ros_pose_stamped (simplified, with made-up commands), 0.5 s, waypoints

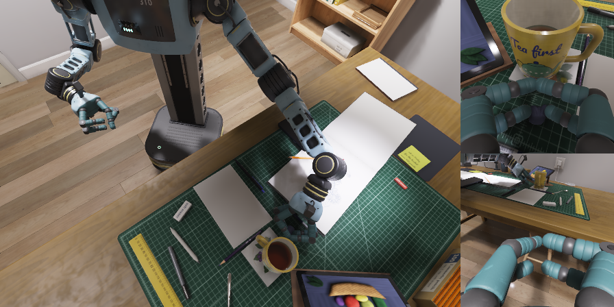R 400 -48 84, 45 86 -23, 89 -43 13, 0, tips 1 0 132, 19 13 106, -19 12 106, -19 -12 106. L 635 518 30, 74 -32 -59, -39 -92 0, 0, tips 19 4 111, 19 -7 112, -19 -15 109, -19 17 109. Camera 763 363 675, -49 -5 -87, -15 99 3
right_pose: {position: {x: 0.4001, y: -0.0485, z: 0.0845}, orientation: {x: -0.642, y: -0.452, z: -0.550, w: 0.283}}
right_gripper: {position: 0.0000}
right_thumb: {thumb_x: 0.0014, thumb_y: -0.0001, thumb_z: 0.1321}
right_index: {index_x: 0.0186, index_y: 0.0131, index_z: 0.1058}
right_middle: {middle_x: -0.0186, middle_y: 0.0122, middle_z: 0.1056}
right_ring: {ring_x: -0.0186, ring_y: -0.0122, ring_z: 0.1056}
left_pose: {position: {x: 0.6345, y: 0.5179, z: 0.0298}, orientation: {x: 0.875, y: -0.179, z: 0.441, w: 0.091}}
left_gripper: {position: 0.0000}
left_thumb: {thumb_x: 0.0186, thumb_y: 0.0042, thumb_z: 0.1113}
left_index: {index_x: 0.0186, index_y: -0.0073, index_z: 0.1117}
left_middle: {middle_x: -0.0186, middle_y: -0.0148, middle_z: 0.1094}
left_ring: {ring_x: -0.0186, ring_y: 0.0169, ring_z: 0.1095}

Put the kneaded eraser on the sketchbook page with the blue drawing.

right_pose: {position: {x: 0.3999, y: -0.0486, z: 0.0845}, orientation: {x: -0.642, y: -0.452, z: -0.551, w: 0.283}}
right_thumb: {thumb_x: 0.0011, thumb_y: -0.0007, thumb_z: 0.1319}
right_index: {index_x: 0.0186, index_y: 0.0127, index_z: 0.1058}
right_middle: {middle_x: -0.0186, middle_y: 0.0125, middle_z: 0.1064}
right_ring: {ring_x: -0.0186, ring_y: -0.0125, ring_z: 0.1064}
left_pose: {position: {x: 0.5400, y: 0.5456, z: 0.0600}, orientation: {x: 0.874, y: -0.179, z: 0.442, w: 0.091}}
left_thumb: {thumb_x: 0.0186, thumb_y: 0.0007, thumb_z: 0.1080}
left_index: {index_x: 0.0186, index_y: -0.0028, index_z: 0.1074}
left_middle: {middle_x: -0.0186, middle_y: -0.0117, middle_z: 0.1077}
left_ring: {ring_x: -0.0186, ring_y: 0.0138, ring_z: 0.1078}
